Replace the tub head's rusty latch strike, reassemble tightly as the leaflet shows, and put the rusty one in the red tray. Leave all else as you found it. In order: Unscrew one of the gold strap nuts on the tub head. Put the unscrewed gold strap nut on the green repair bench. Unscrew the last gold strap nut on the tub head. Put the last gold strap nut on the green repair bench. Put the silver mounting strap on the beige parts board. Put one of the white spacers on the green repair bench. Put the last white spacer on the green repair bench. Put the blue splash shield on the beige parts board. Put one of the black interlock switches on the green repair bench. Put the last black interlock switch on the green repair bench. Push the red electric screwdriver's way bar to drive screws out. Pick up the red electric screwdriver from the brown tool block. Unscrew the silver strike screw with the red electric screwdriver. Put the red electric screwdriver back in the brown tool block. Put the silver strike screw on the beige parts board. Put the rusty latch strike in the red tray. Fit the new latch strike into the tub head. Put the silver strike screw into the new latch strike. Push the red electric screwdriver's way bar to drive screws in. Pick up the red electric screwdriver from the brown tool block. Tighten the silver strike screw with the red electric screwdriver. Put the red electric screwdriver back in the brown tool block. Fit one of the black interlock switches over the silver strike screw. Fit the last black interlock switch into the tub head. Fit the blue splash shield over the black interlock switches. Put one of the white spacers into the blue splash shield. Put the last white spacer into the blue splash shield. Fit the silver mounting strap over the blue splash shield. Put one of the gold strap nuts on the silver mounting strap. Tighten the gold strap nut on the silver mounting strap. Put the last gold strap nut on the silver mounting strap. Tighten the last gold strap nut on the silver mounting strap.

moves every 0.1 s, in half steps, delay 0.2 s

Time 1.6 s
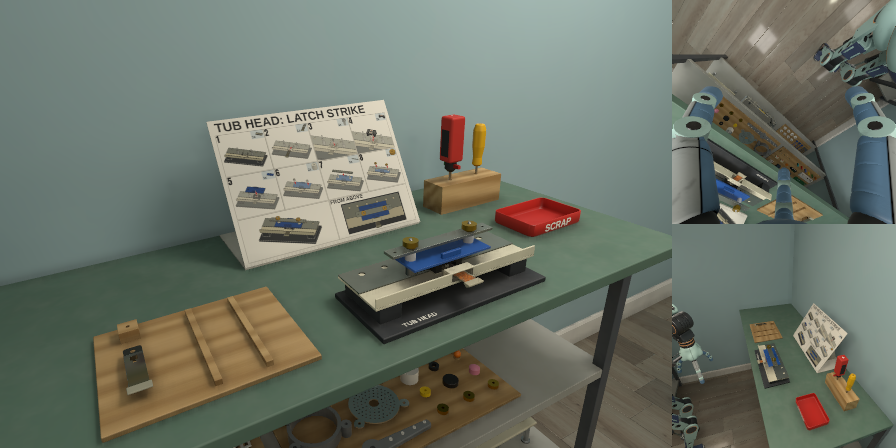C523 R611561353500600499431500428142t500418647i571541647m429541647e596458277

hold
R498494500
R498478502e502478500
R498466502e503460504
R499468504e505454505
R500486500e503472506
R503498495
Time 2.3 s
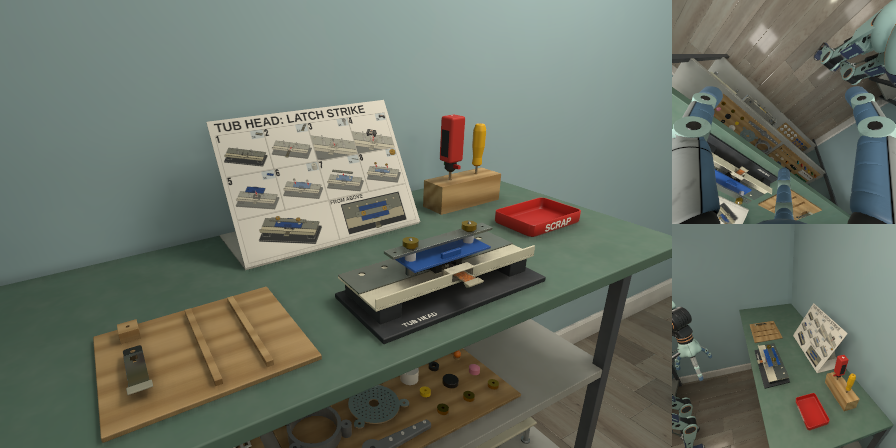C523 R611555354500600500430500428142t500418647i571541647m429541647e596452278

hold
hold
hold
hold
E507502
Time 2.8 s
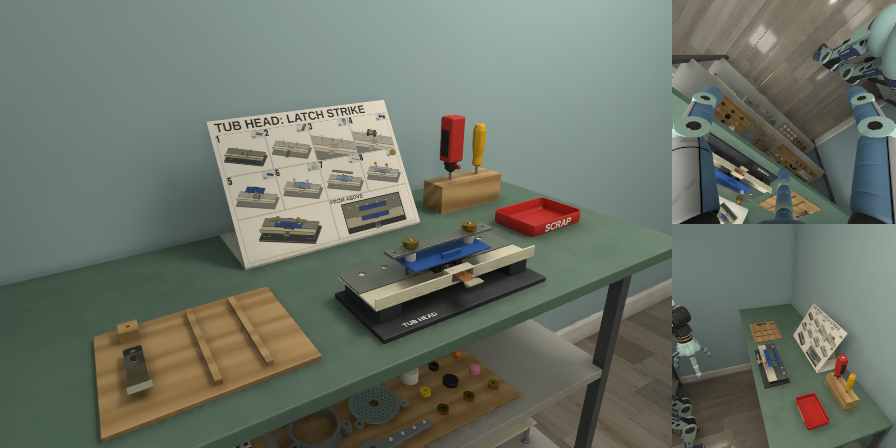C523 R611554353500600500431500428142t500418647i571541647m429541647e596450278

E530508
E562516
E593524
E611528
E610528
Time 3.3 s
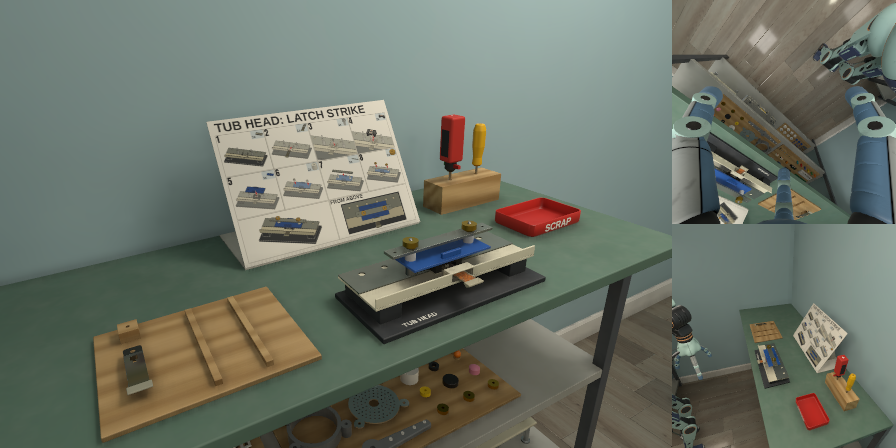C523 R611554353500600499431500428142t500418647i571541647m429541647e596450278

E589523
E555514
hold
hold
hold
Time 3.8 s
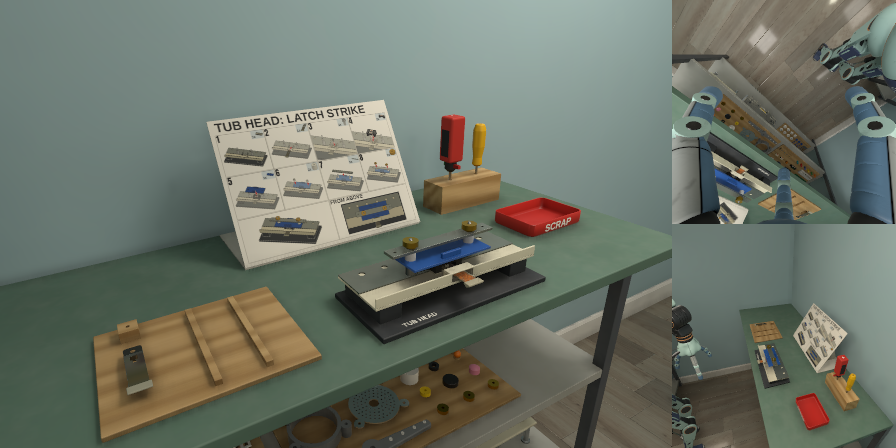C523 R611554353500600499431500428142t500418647i571541647m429541647e596450278

hold
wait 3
B505497498
B512493495
B520488491
B528484488
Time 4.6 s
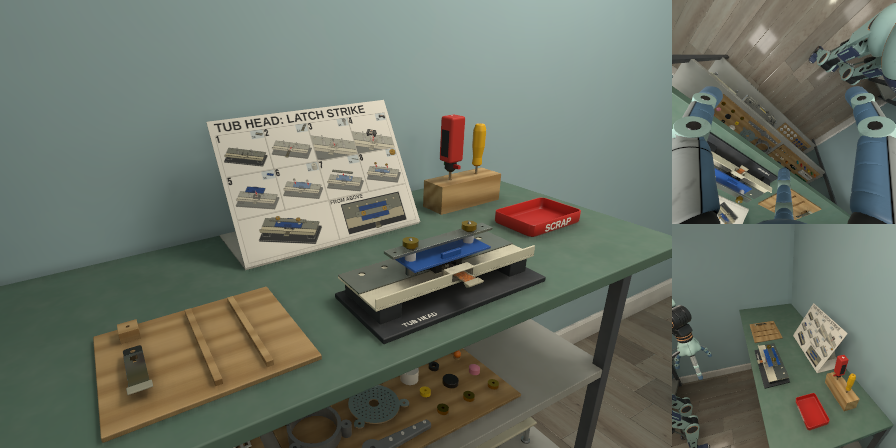C523 R611554354500600500430500428142t500418647i571541647m429541647e596450278

B535480485
B541476482
B546473479
B551470477
B555467476
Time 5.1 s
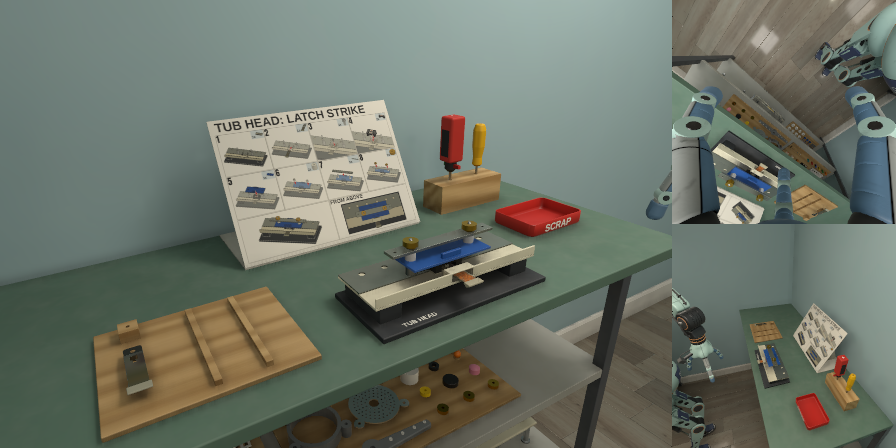C523 R611554374500600500426500432142t500418647i571541647m429541647e592450302

B558465475
B558465474
B559465474
B558465474
B557466475
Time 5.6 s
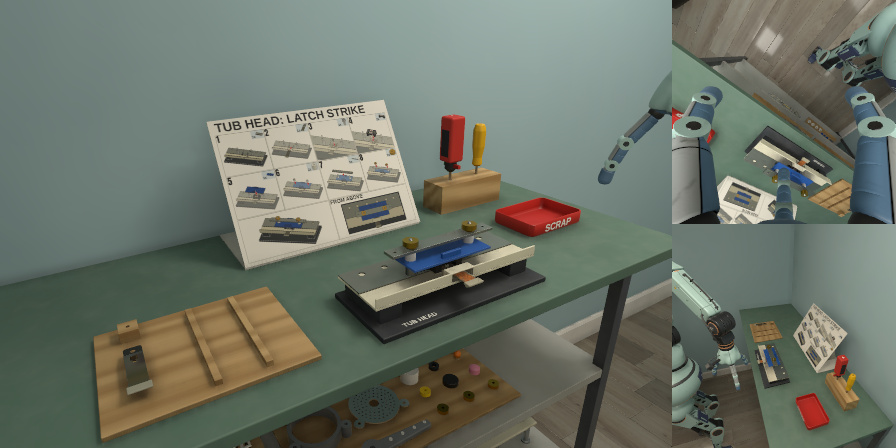C523 R614554404500600499421500439142t500418647i571541647m429541647e589450331

B554468476
B550470477
B546473479
B540476482
B534480486
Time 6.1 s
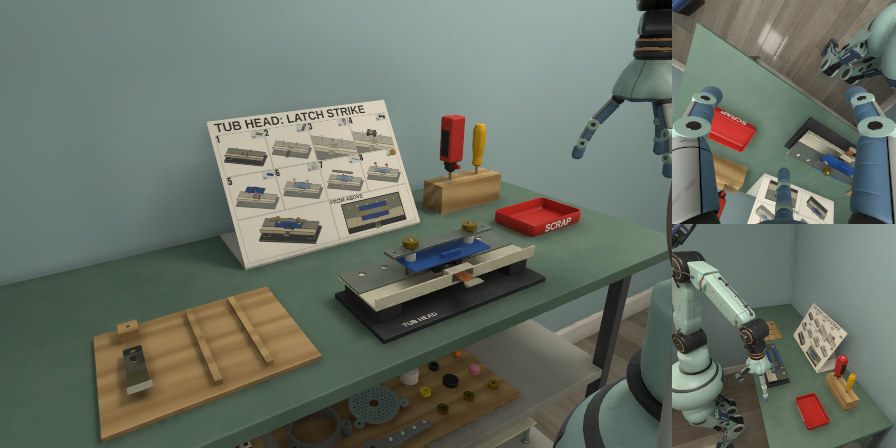C523 R620555436500600499415500447142t500418647i571541647m429541647e588450365

B527485489
B519489491
B511494494
hold
hold
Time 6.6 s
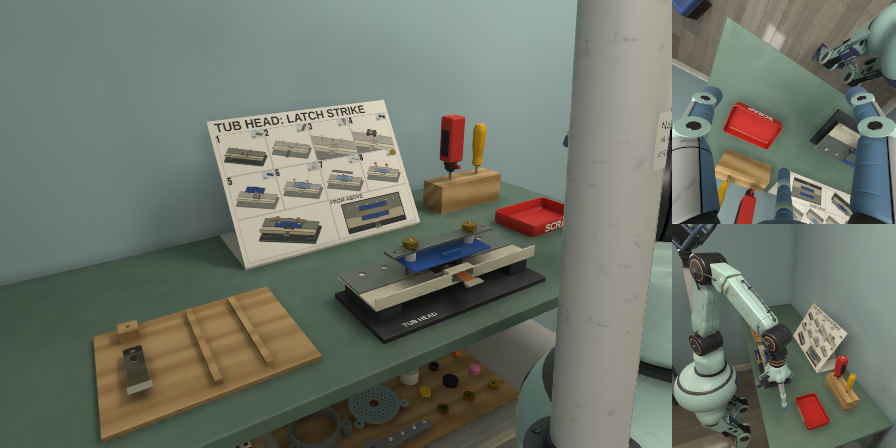C523 R625555454500600499413500451142t500418647i571541647m429541647e589450385

R488500491500514500500t500502500i498499500m502499500
R473502490500534500500t500512500i490494500m510494500
R452502484500558500500i490494500m510494500
R435502476500578500500t500510499i491495499m509495499
R425502470500590502500t500507499i491495499m509495499
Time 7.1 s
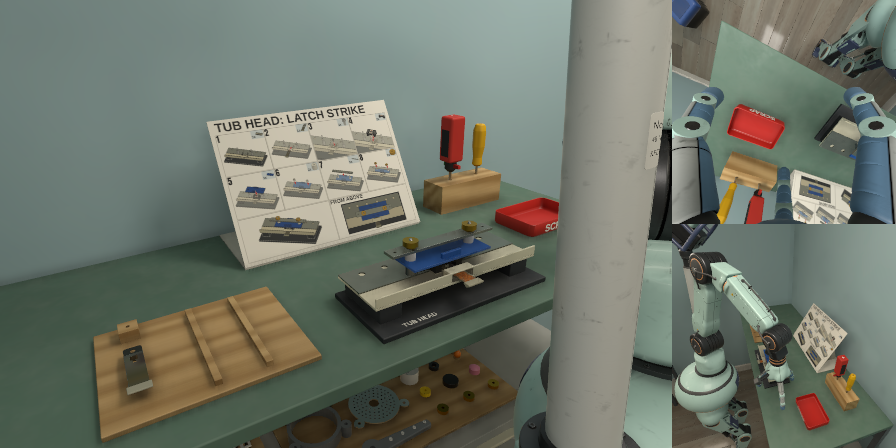C523 R623555453500600499407500462140t500422647i567539647m433539647e588450384

R419504467500598502500t500506500i490495500m510495500
R417504468500602502500t500506500i489494500m511494500
R419504469500600502500t500506500i489494500m511494500
R419504469500600502500t500507500i490494500m510494500
R419502469500600502500t500508500i490494500m510494500
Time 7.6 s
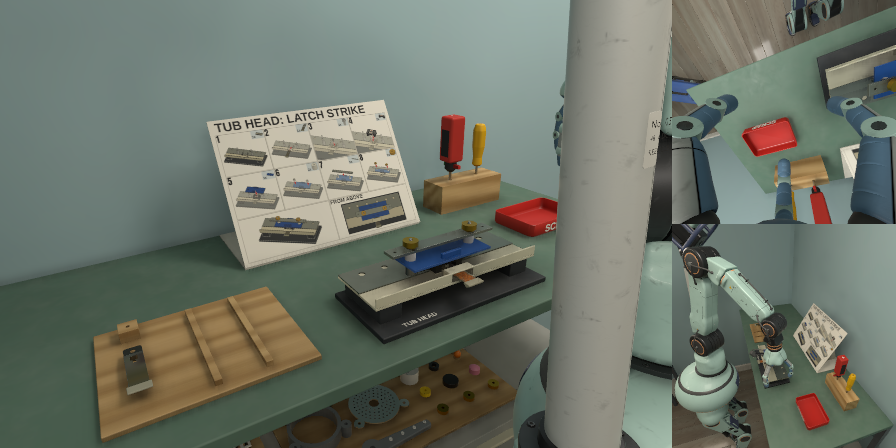C523 R603555445500600500410500544106t500436647i551530647m449530647e581447374

R421502469500600502500t500508500i490494500m510494500
R419504469499602504500t500509500i490494500m510494500
R417504468499602504500t500509500i490494500m510494500
R419502469500600502500t500511500i490494500m510494500
R419502469500600502500t500512500i490494500m510494500
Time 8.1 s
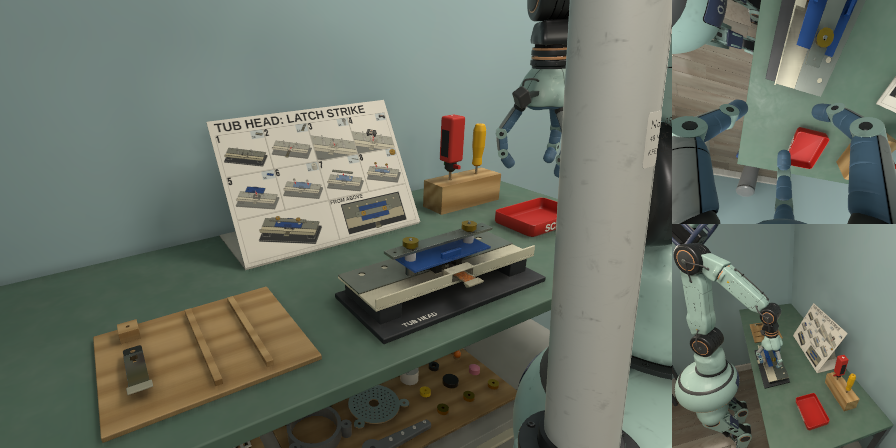C523 R580556437501600500484500599075t500448646i537521647m463521647e578445363

R417504468499602504500t500512500i496497500m504497500
R417504468499602504500t500512500i496498500m504498500
R419504469499600504500t500502500
R419502469500600502500t500509497i484491494m516491494
R419502469498600502500t500505500i499500500m501500500
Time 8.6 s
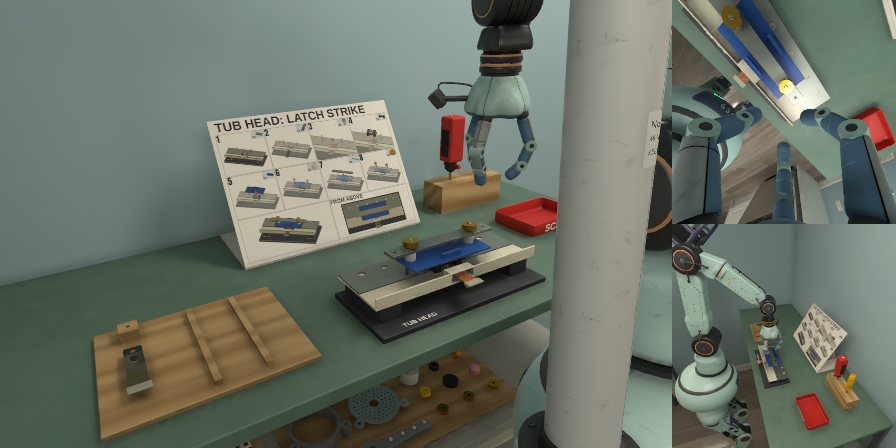C523 R558557428501600501571499571047t500465647i526515647m474515647e579445359

R416504470497600504500t500513496i487492494m513492494
R418506471499600504500t500524490i476486484m524486484
R424510472500596502500t500498501i506503502m494503502
R435518476500584502500i514508506
R460530486500548502500
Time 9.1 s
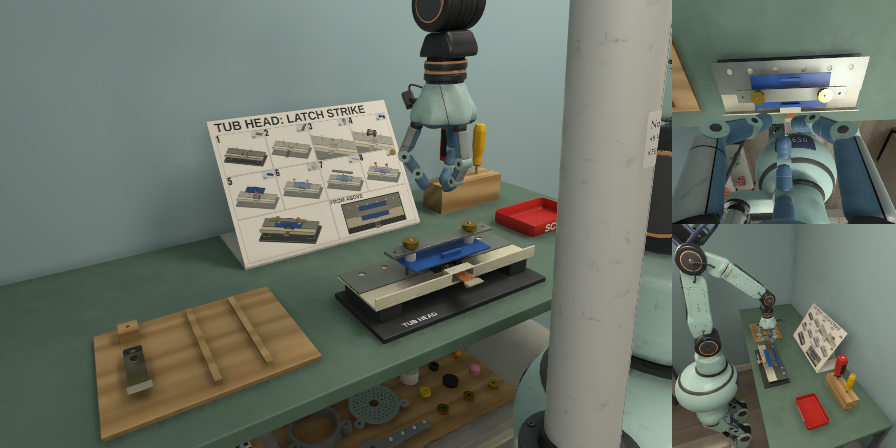C523 R536558420501600500599499484012t500481642i510506640m490506640e579445362

R483538494500518502500t500495502
R496526499
hold
R500500500
hold
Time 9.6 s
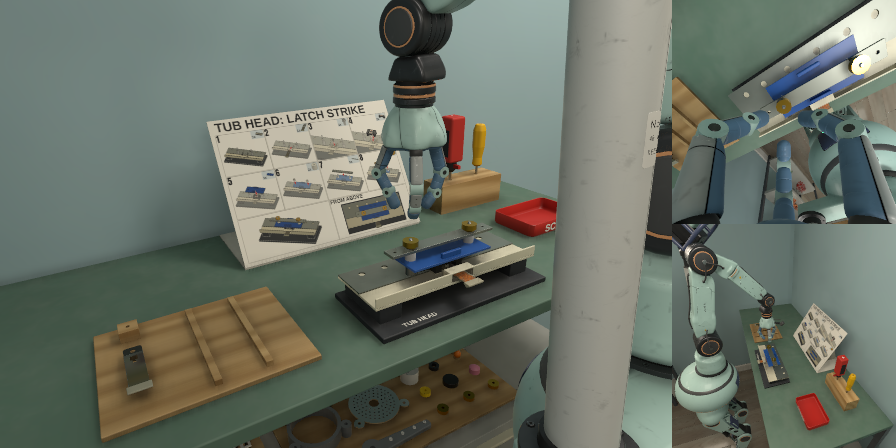C523 R526565416501600500585500447039t500472646i524513646m476513646e573446368

hold
hold
R500500502
hold
R500500502
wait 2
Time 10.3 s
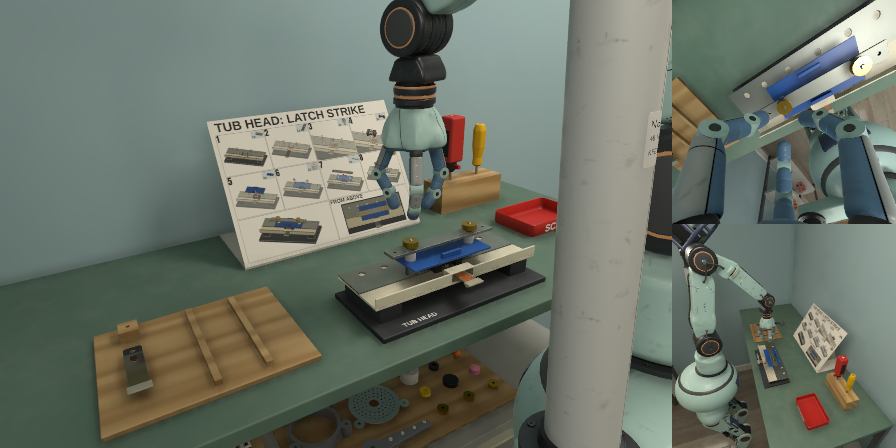C523 R526565416500600500585500447039t500472646i524514646m476513646e573446368

hold
R500520498t500501500i498499500m502499500
R500540498498500500500t500506498i492496497m508496497
R500552500t500502499i497499499m503499499
R500552502500502502500t500507498i491495497m509495497
R500544500t500500501i500500501m500500501
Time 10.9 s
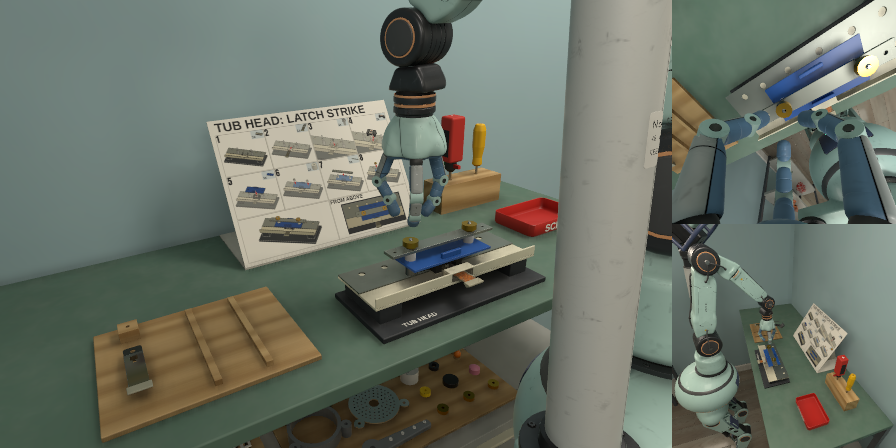C523 R526570416500600500585500447035t500474646i522513646m478512646e571447371

R500532500t500505499i493496498m507496498
R502518500t500498501i505502502m495503502
Rt500498501i505502502
Ri506503503
Rt500503501i498499501m502499501
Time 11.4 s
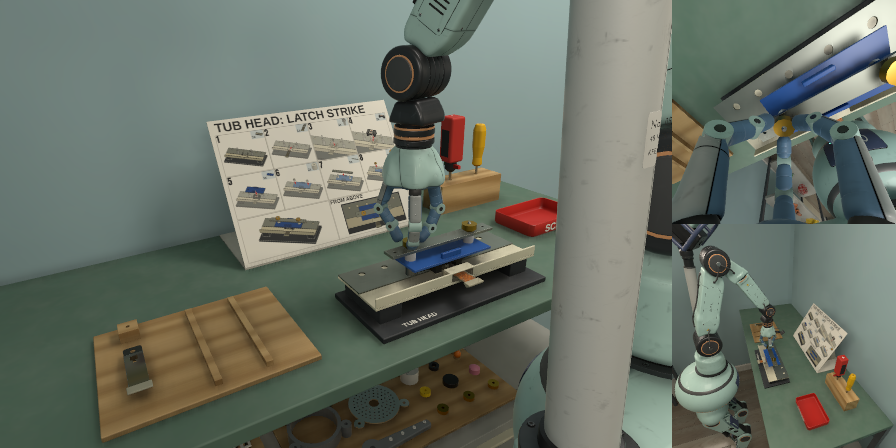C523 R527580416500600499584500446023t500479645i517510645m484509645e565449377

hold
Rt500504500i495497499
Rt500505500i495497500m504497500
Rt500505500i495498500m504497500
Rt500499500i500501500m504497500
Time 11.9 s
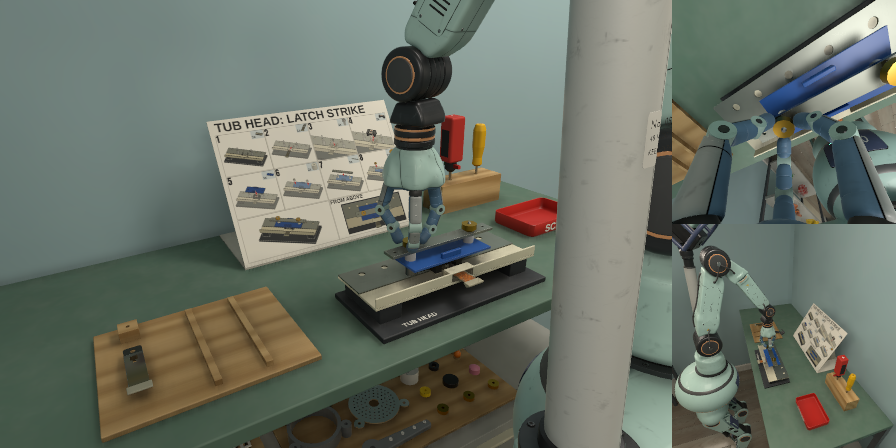C523 R526580416499600500584500446025t500480647i518510647m482510647e565449377

Rt500503498i495497497m505497497
Rt500510495i488492493m512494493
Rt500512495i485491492m513493492
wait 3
R498498500500450498500
R498498498500402498500
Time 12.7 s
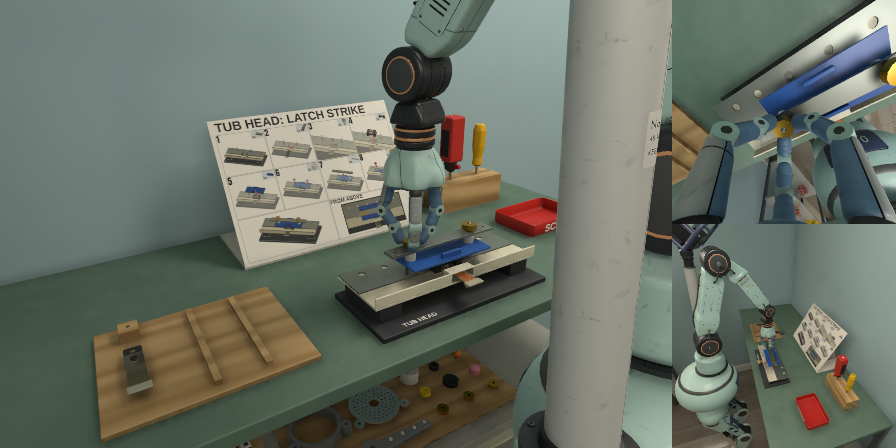C523 R527580416499600500584500446020t500482646i516509646m485509646e565449377

R500500498500384500500t500511495i486490492m513492493
R500500498502382500500t500512494i484489491m515491491
R500498498502382500500t500514493i483488489m517490490
R500498500500382500500t500515493i481488489
R500498500500382500500m517489490
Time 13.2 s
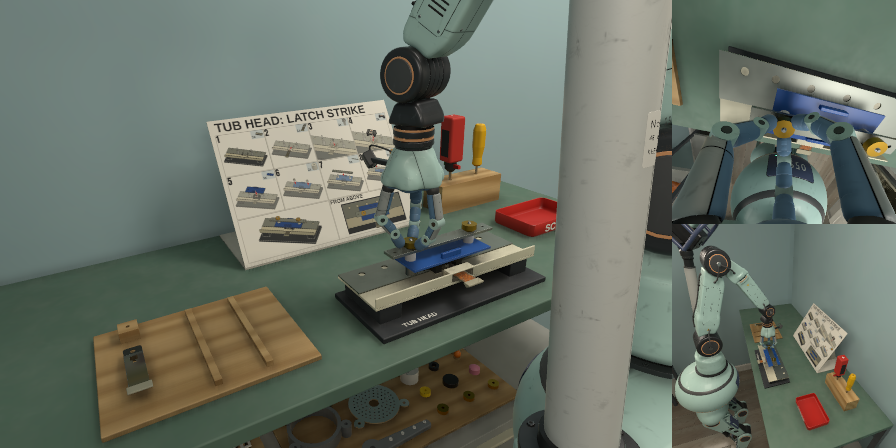C523 R526580416500600500594500534019t500483646i516509646m485509646e565449377

R500498500502380500500t500514493
R500498498502384500500
R500498498500382500500
R500498500500384498500
R500498500500382498500
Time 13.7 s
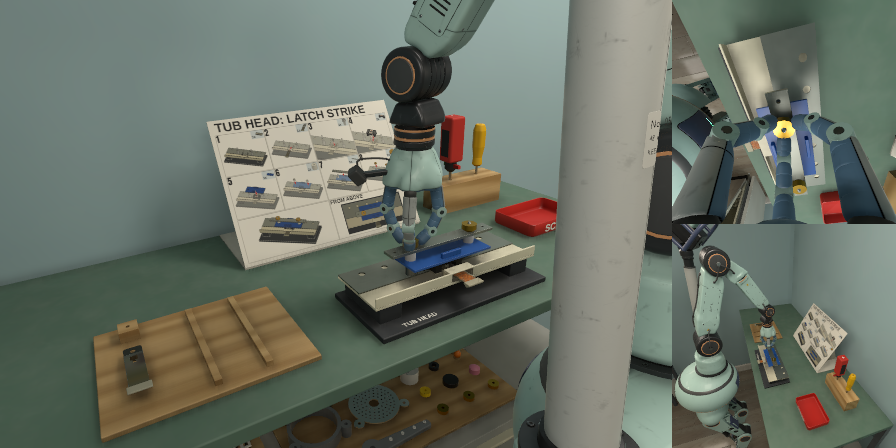C523 R526580416500600501512499599019t500483646i515510646m485509646e565449376

R500498498500382500500
R500498500500382500500i483487489m518490489
R500498500500384500500
R500498500500382500500
R500498500500382500500
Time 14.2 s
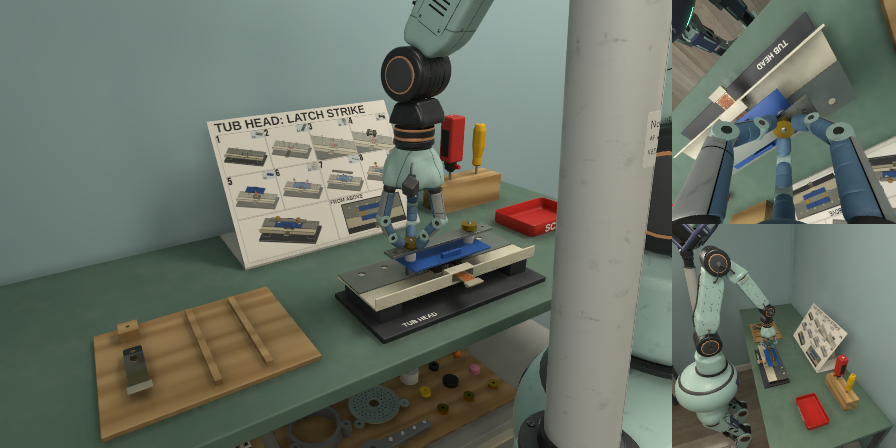C523 R526580416500600500417500556019t500483646i515509646m485509646e565449377

R500498500502382500500
R500498500502380500500
R500498500500382500500
R500498500500384498500
R500498500502382500500
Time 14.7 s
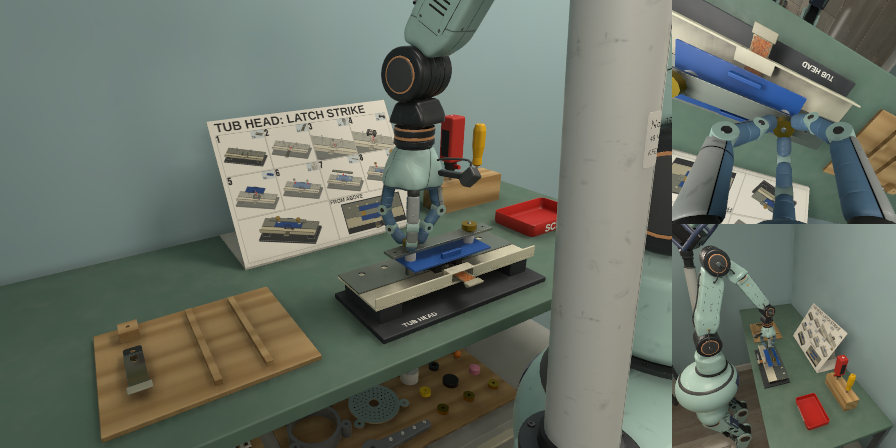C523 R526580416500600500413499450019t500482646i516509646m485509646e565449377

R500498500502382500500
R500498500500382500500t500511495i486491492m514492492
R500498500500384500500t500504499i495497498m505497498
R500498500500390500500t500499500i501500500m499501500
R500500500502432500500t500497500i503501500m497502500
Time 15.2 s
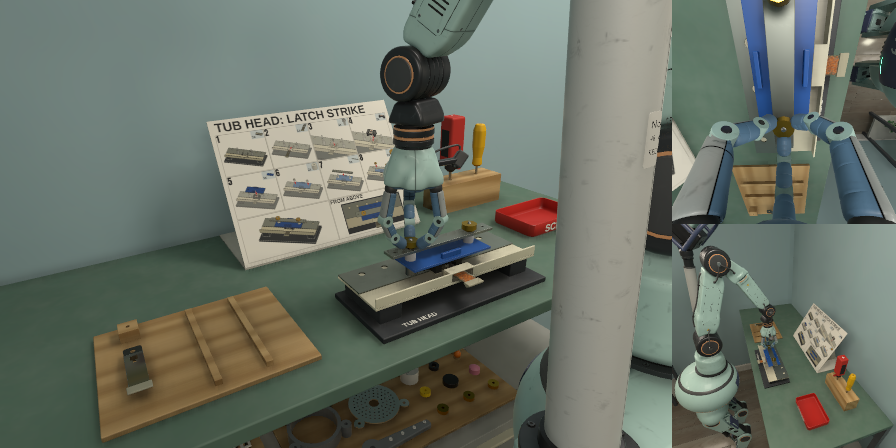C523 R526580416500600499506499400019t500482646i516509646m485509646e565449377

R500500500500474500500t500495500i504502500m496503500
R500500500500496500500
Rt500498500i503502500
R500500498500510500500t500499500m498501500
R500500498500550500500t500499500
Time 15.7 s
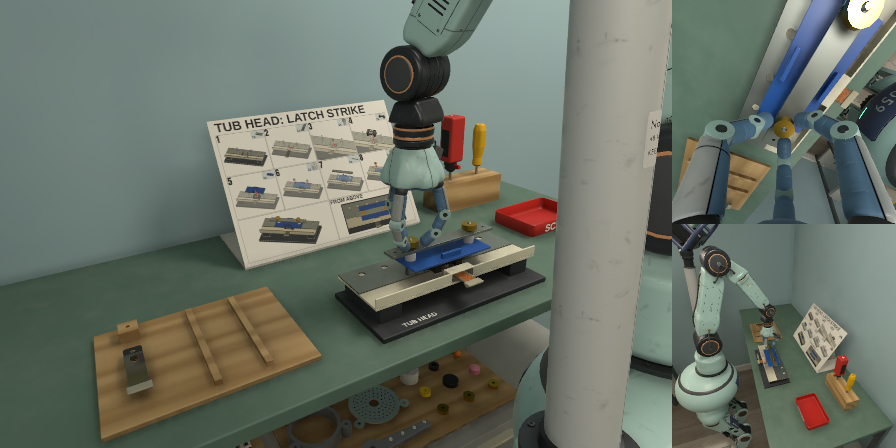C523 R526580416500600500546500411030t500477647i520511647m481511646e565449377

R500498500500592500500
R500498500500612500500
R500500500500616500500
R500500500500616500500
R500500502500616500500
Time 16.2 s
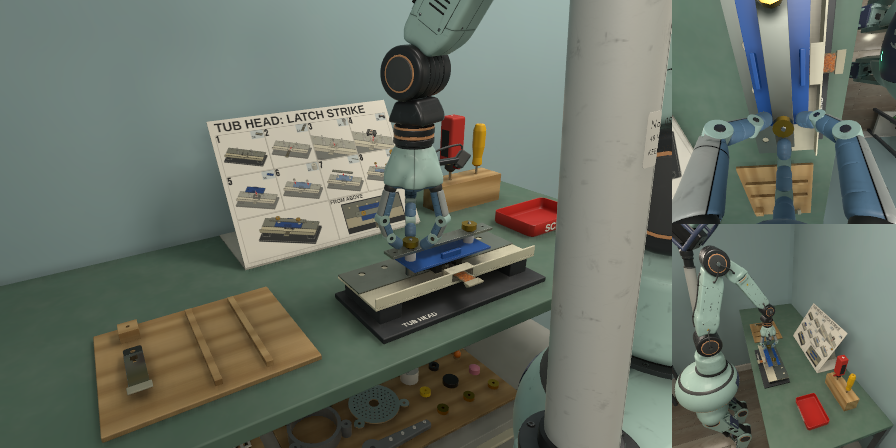C523 R527579416500600500479500402032t500476647i521512647m479512646e565449376

R500500502498618500500
R500500500498616500500
R500500500500614500500
R500500500500616500500
R500502500500618500500
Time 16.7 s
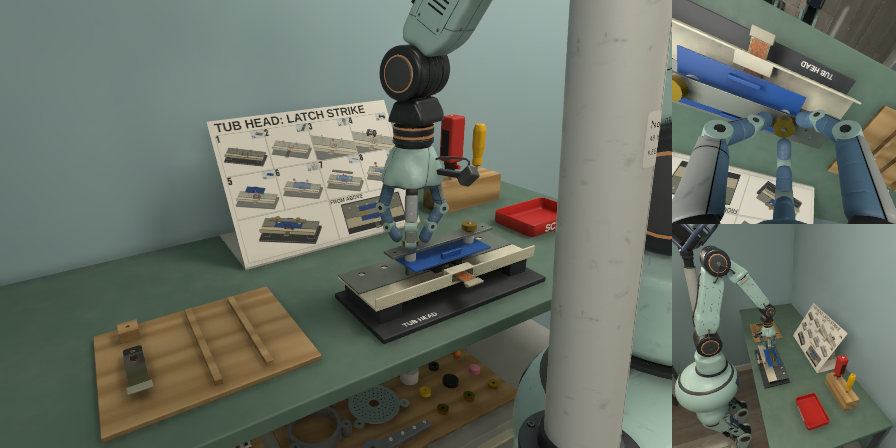C523 R526580416500600500403500474032t500476647i521512647m479512646e565449377

R500502500500618502500
R500500500500616502500
R500500500500616500500
R500500500498616500500
R500500500498618502500
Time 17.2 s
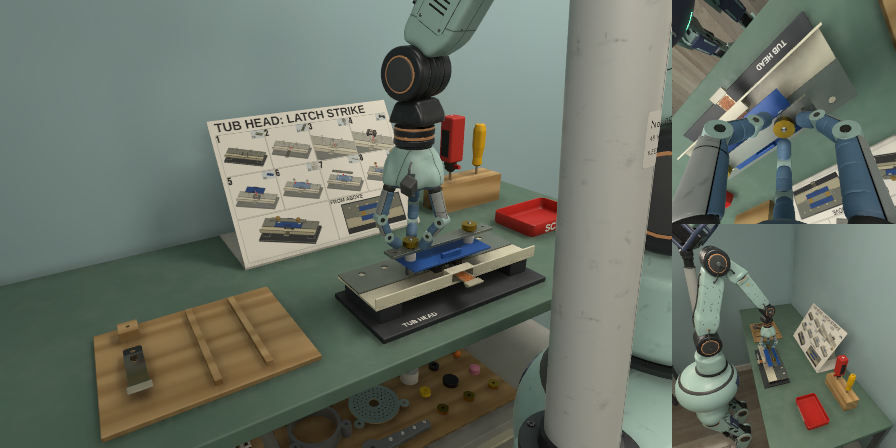C523 R526580416500600500433500574032t500476647i521512647m479512646e565449377

R500500500500616500500
R500500500500614500500
R500500500500618500500
R500500500500616500500
R500500500500616500500
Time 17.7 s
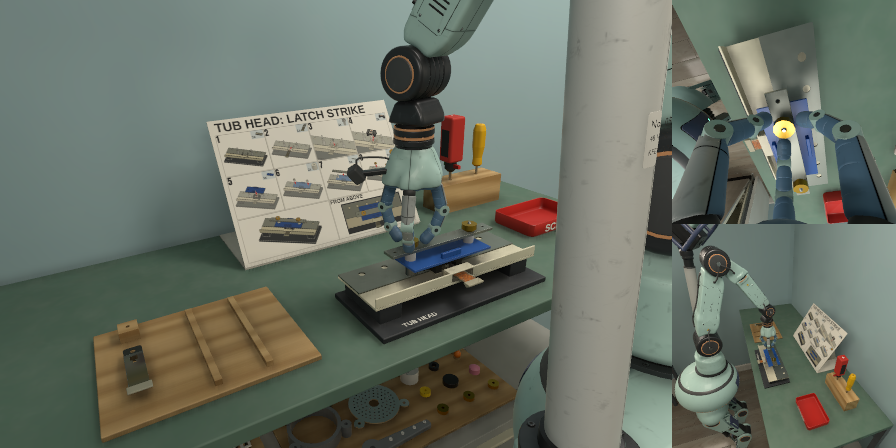C523 R526580416500600500536500593032t500476647i521512647m479512646e565449377

R500500500500618500500
R500500500500616500500
R500500500500616502500t500505500i495498500m504497500
R500500500500616502500
R500500498500610500500t500505500i495497500
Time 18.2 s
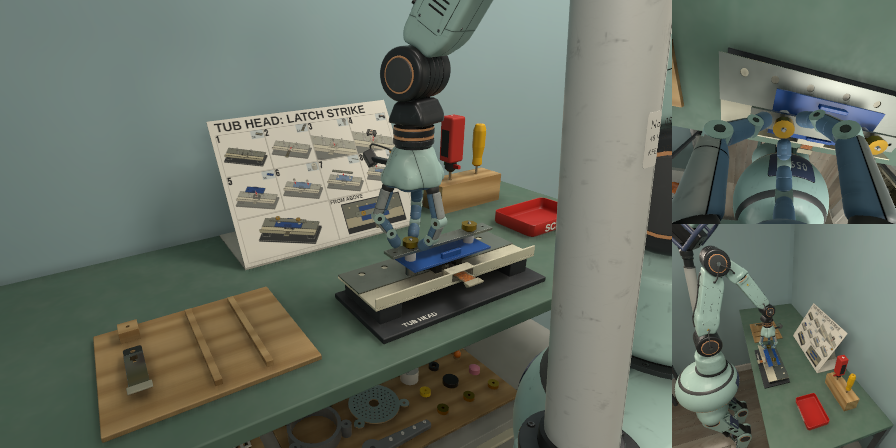C523 R526580416500600500599500511032t500476647i521512647m479512646e565449377

R500500500500568500500t500505500i495497500m504498500
R500500500t500503500i499499500m504498500
Rt500501499i498499499m501499499
Rt500506497i492495496m507495496
R500500500500492500500t500511495i485492492m513492493
